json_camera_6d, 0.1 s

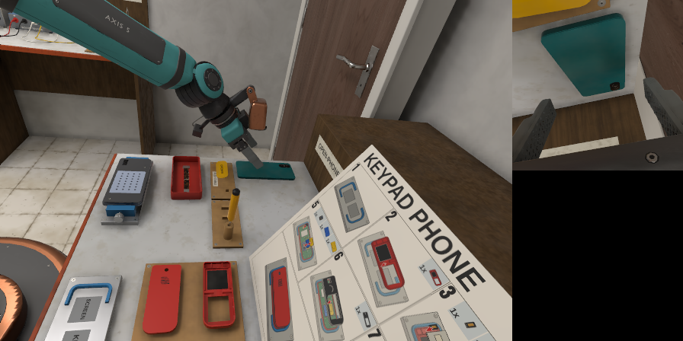R -4 -47 747, 54 62 57, -15 -59 79, 90. Camera 450, 15 -81 -57
{"arm": {"position": [-0.004, -0.047, 0.747], "rotation": [-0.829, 0.512, 0.225, -0.152, -0.594, 0.790], "gripper": 0.090}}

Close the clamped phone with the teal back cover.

{"arm": {"position": [0.016, -0.025, 0.768], "rotation": [-0.830, 0.508, 0.230, -0.143, -0.593, 0.792], "gripper": 0.090}}
